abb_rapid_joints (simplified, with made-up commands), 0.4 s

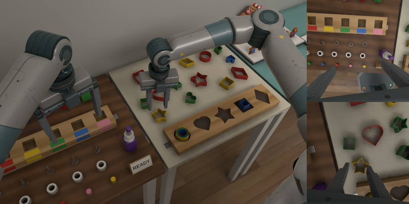R joints 103 29 -102 99 -79 83 -81, 607 -119 70, -1 0 -100, -50 -86 0, 50. L joints 115 36 -92 95 111 -101 61, 594 196 253, 0 0 -100, 0 -100 0, 128. Torso joints 569. Base. Camera 147 314 865, 47 -42 -78, -65 -76 2
T_ROB_R: MoveAbsJ [103.0,29.0,-101.6,99.4,-79.4,83.1,-81.1], v10, fine, tool0;
T_ROB_R: g_MoveTo 49.7;
T_ROB_L: MoveAbsJ [115.2,36.2,-92.0,95.0,111.5,-100.9,60.6], v10, fine, tool0;
T_ROB_L: g_MoveTo 128.0;
Set_torso [569.1];
Set_base [0.0,0.0,0.0];

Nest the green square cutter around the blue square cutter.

T_ROB_R: MoveAbsJ [99.5,24.6,-101.3,84.6,-80.9,83.4,-94.9], v200, fine, tool0;
T_ROB_L: MoveAbsJ [115.2,36.2,-91.9,95.1,111.5,-100.9,60.6], v10, fine, tool0;
